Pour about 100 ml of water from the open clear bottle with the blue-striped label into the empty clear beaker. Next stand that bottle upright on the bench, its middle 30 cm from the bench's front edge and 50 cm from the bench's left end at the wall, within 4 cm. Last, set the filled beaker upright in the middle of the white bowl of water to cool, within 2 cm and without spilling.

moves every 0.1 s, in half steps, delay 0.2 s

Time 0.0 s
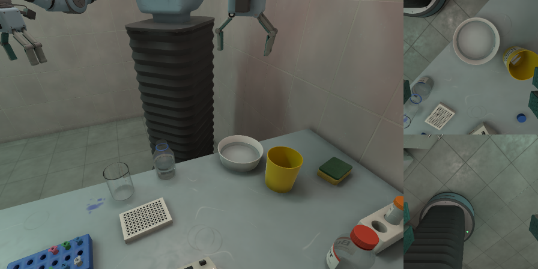C535 R361547428500600500410500543120e386508479 L528539405500600500590500456120e557454450

hold
L500500500500498502500
L498500500500494506500
L496502498498488510500
L494502498498484516500
L488504496498476522500
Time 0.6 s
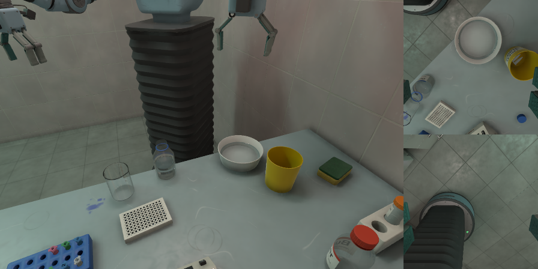C535 R361547428500600500410500543120e386508479 L528540405496600500592503460120e559456451

L482504496498468530500
L476506494501462536500
L470506490503458542500
L466506487507456542500
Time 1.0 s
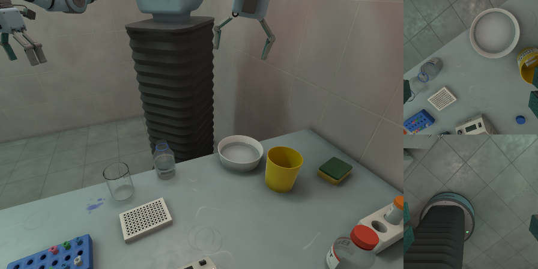C535 R361547428500600500410500543120e386508479 L524540404476597496595522480120e568467455

L464504483511456544500
Re498500500 L462506483517454542500e518656512
L456508481521456540500
L450512477527456538500
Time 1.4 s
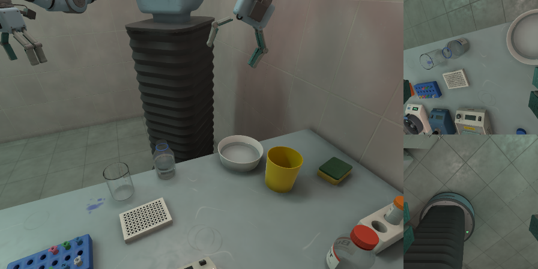C535 R361547428500600500410500543120e386508479 L518541401450586491585550513120e575489459

L450514475535458535500
L448514475540460531500
L446512475544462527496
L444512473548464523500
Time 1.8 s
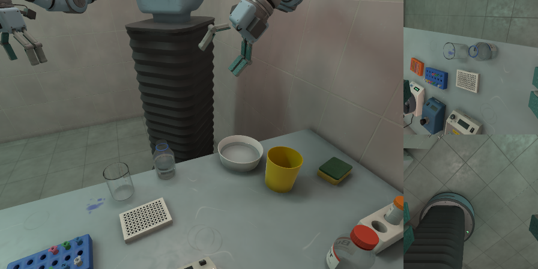C535 R361547428500600500410500543120e386508479 L508544396433573493562562549120e567514455

L444510471550466521494
L444510471552466517500
L446510469554466515497
L448510471552468511500
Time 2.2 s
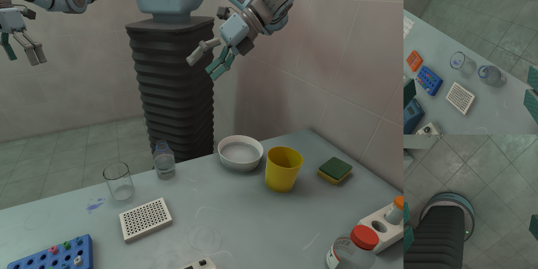C535 R361547428500600500410500543120e386508479 L496546390423563500537545581112e552526447

L452508473550472507497
L460506479542476503500
L468506482534480499500
L478504488524486498500
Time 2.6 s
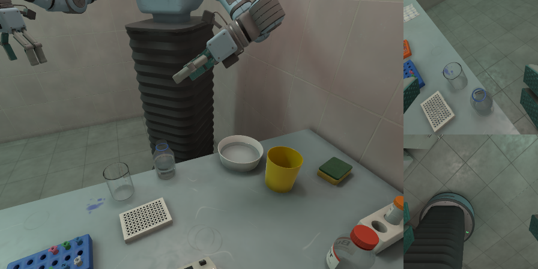C535 R361547427500600500410500543120e386508479 L485548385418557507518514597107e537528440

L486502494516490500500
L494502498508494500500
hold
hold
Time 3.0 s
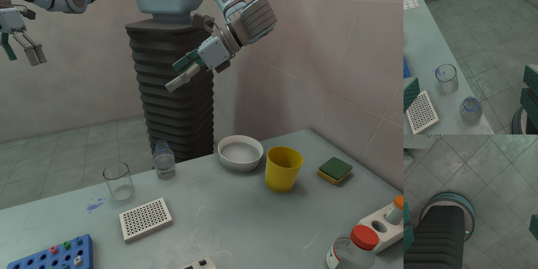C535 R361547428500600500410500543120e386508479 L482549383417556508510500599107e533527437

hold
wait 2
R500506502e500508500 L500506500e500506498
R500516502e500518500 L500516500e498516498
R500530500e500532500 L500530500e500530498
